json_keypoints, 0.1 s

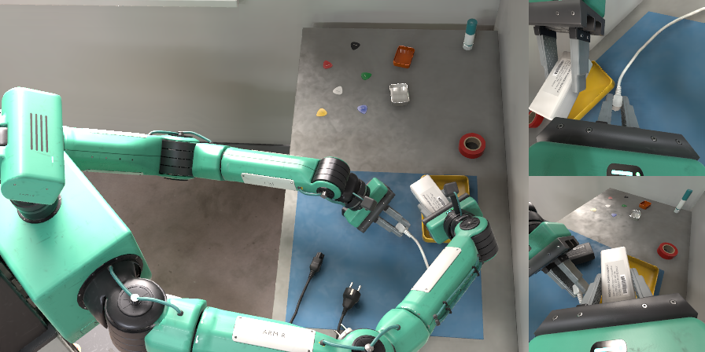R 742 -344 89, 29 75 -59, 96 -20 21, 50. L 665 -321 35, 39 -67 -63, -86 -2 -52, 16. Camera 11 -875 1627, 27 46 -85, 77 -63 -9
{"right": {"points": [707.3, -434.3, 159.8, 708.7, -337.0, 81.4, 775.4, -351.0, 96.2]}, "left": {"points": [618.7, -240.4, 110.9, 650.1, -321.5, 26.2, 680.9, -320.9, 44.7]}}

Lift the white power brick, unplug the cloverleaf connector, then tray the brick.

{"right": {"points": [707.1, -434.5, 160.4, 713.3, -338.1, 83.2, 770.4, -350.1, 95.8]}, "left": {"points": [618.1, -239.8, 113.2, 645.2, -320.8, 25.8, 684.6, -320.1, 49.5]}}
